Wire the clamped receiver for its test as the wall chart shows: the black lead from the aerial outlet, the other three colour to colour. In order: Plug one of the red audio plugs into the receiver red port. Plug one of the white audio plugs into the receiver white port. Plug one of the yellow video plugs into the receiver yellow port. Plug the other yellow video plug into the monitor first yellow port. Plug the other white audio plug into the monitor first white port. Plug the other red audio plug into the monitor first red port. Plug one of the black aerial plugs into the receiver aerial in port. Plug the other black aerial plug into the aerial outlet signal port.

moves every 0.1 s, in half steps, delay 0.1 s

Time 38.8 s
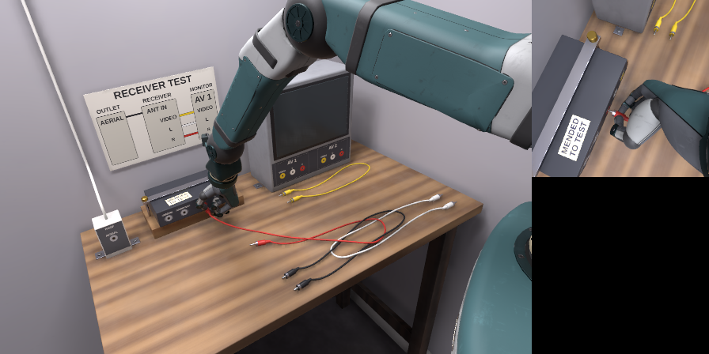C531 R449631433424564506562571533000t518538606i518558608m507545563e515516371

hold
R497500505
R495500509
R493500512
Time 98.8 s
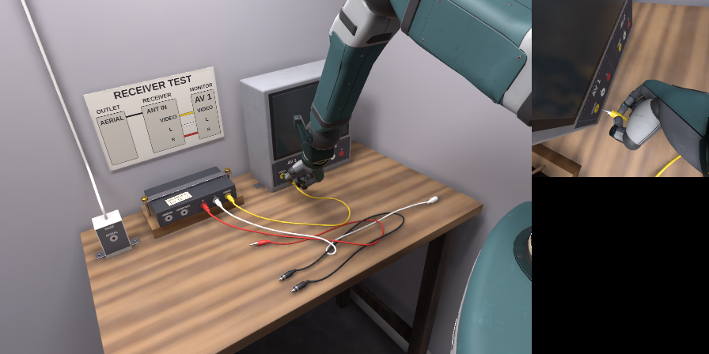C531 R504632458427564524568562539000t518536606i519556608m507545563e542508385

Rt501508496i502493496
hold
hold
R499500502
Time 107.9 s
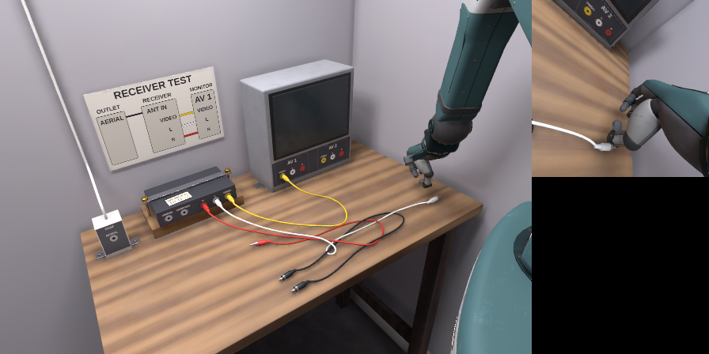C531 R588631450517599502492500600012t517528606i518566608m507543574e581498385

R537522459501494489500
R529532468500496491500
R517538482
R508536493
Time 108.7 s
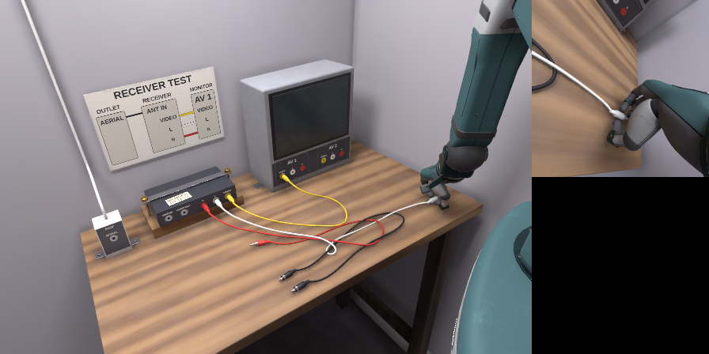C531 R596642441524597503488500599012t517528606i518566608m507543574e586505388

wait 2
Rt500505500i500495500
hold
Ri500495500
Ri501495500
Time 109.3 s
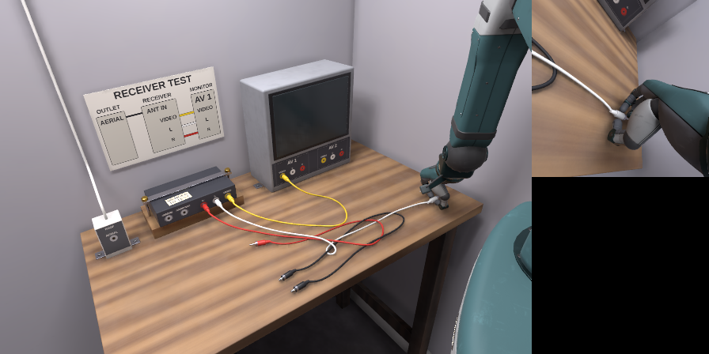C531 R596642442524597503488500599007t517531606i518562608m507543574e586505388

Rt500501500i500495500
Rt500502500i500495500
Rt500499499i500500499
Rt501501498i501498498m500500498
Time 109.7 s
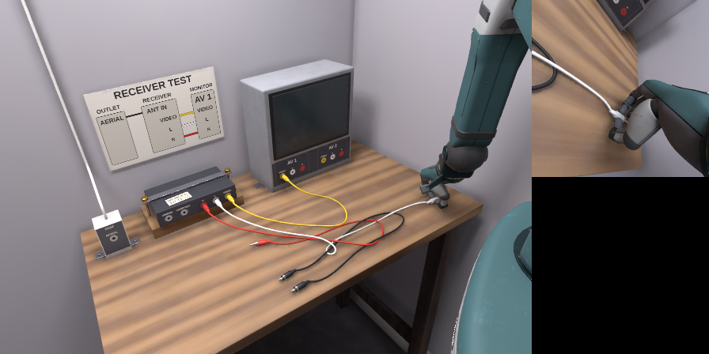C531 R596642442524597503488500599003t517533607i518558608m507543574e586505388

Rt501502498m500500497
Ri500497499m500500497
Rt500503500m500500497
Ri500497499m500500497
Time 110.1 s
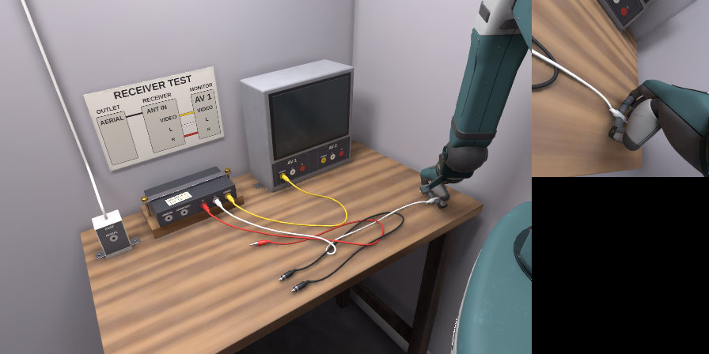C531 R596642441524597503488500599002t518534605i519558607m507543572e586505388

Ri501496499m500500497
Rt500504498i501495498m500500497
R500496500t501510495i502490495m500500497
R500492500t501517491i503484490
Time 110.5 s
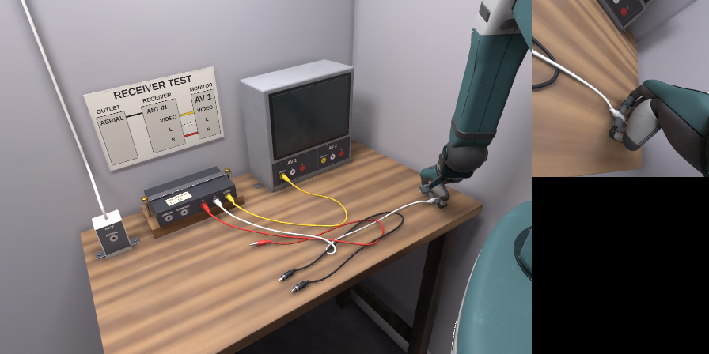C531 R596642442524597503488500599001t518534606i519557608m507544568e586505388

R500478500499498497500t502517490i504483488m500501498
R498464499498494496500t502518491i504482488m500501498
R490456501491480488500t502516492i504483489m500501498
R485458503485462478500t501512495i503487492m500500497
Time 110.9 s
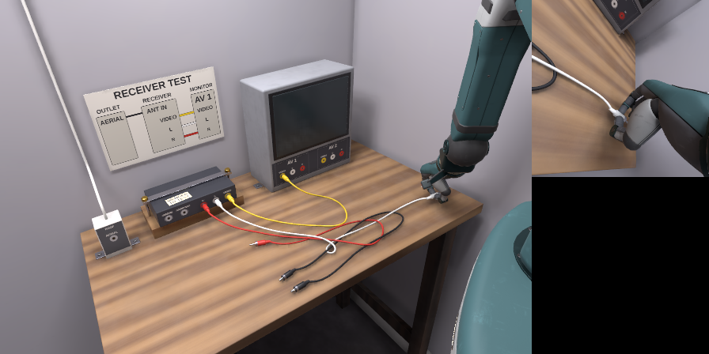C531 R596638441525597503486501599000t518536605i519556608m507544565e586501386

R476468502479444468500t501507497i502490494m500501497
R471478502473430462500i502491494
R469486501472422461500t501508496i502490493
R469490501473420462500t501510495i503488492m500500501
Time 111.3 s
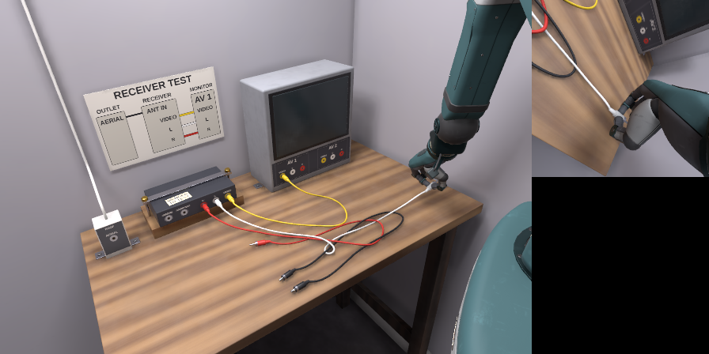C531 R592630442545589503452522585000t518536606i518556608m507545562e581495383

R469496501474418465500t501512494i503486491
R470500499475416467500t501514493i503485490
R473502499476416470500t502516491i504483488
R476500498476416473500t502517490i504482486
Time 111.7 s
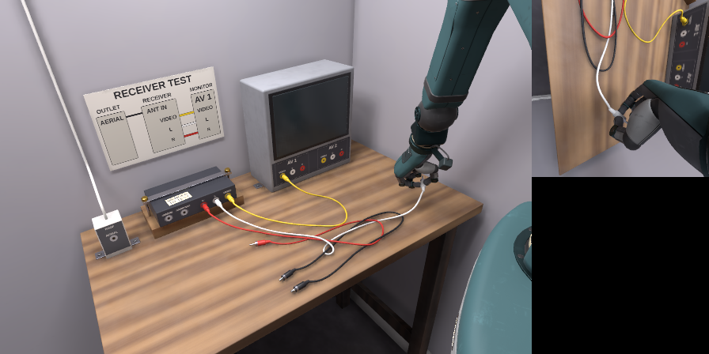C531 R586629443561577520423551537000t518536606i519556608m507545563e575494383

R476500498476416477500
R478502499477416480500
R479504500478416483500
R479508500478416485500
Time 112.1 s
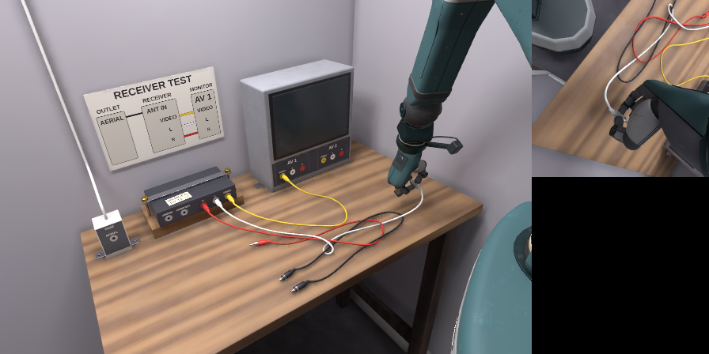C531 R581629443554572545429567478000t518536606i519556608m507545563e572495384

R481514501478418490500
R481518501479422493500
R476520502482434495500
R471522502488450498500
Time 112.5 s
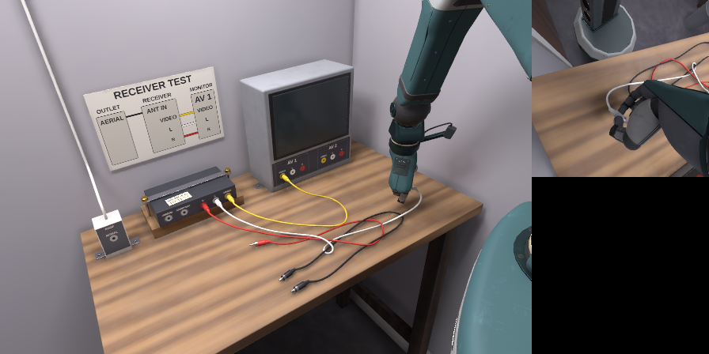C531 R576632444527577558463564433000t518536606i519556608m507545563e570499386

R467524502494470499500t501515492i504483488
R468524500498486499500t501514493i503485489
R474518501500492500500t501509496i503488492m500500499
R484512500t500507497i502490493
